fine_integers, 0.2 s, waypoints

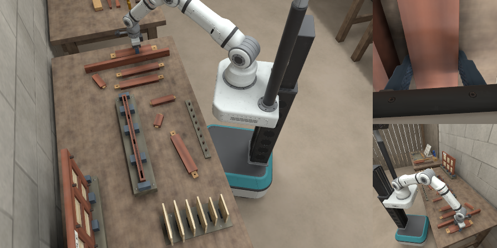R 652 -246 16, 0 0 -100, 41 -91 0, 60. Base. Camera 138 1111 1334, 9 -56 -82, -99 -16 0
65209,-24577,1561,30681,6655,10,5962,0,0,0

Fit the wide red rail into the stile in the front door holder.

65265,-24565,3954,30677,6656,39,4975,23,0,1
